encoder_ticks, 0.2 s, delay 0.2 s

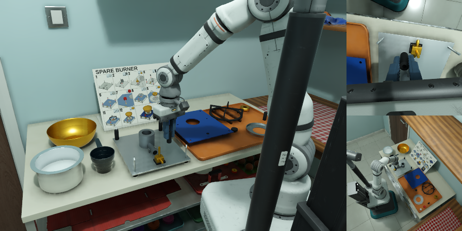R joints -45 12 124 -1 45 17, 345 283 130, 0 -1 -100, -47 88 -1, 16. Torso joints 435. Base. Camera -451 436 585, 89 -18 -42, -19 -98 3
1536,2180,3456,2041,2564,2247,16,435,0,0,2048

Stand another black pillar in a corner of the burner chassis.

1414,2270,3332,2049,2595,2363,11,435,0,0,2048
